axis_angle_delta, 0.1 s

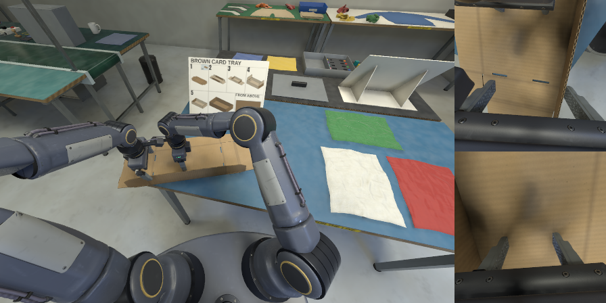R 495 132 15, 0 0 -100, 100 4 0, 70. L 452 257 75, 20 1 -98, -98 -3 -20, 110. Base. Camera 46 -9 625, 62 -8 -78, -13 -99 0

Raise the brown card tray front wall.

right position: -0.2 -0.1 -1.3; rotation: -0.66 0.25 0.71 0.5; gripper: 7.1
left position: -1.0 0.0 -0.1; rotation: 0.03 -1.00 0.01 0.5; gripper: 11.0
base: 0.0 0.0 0.0
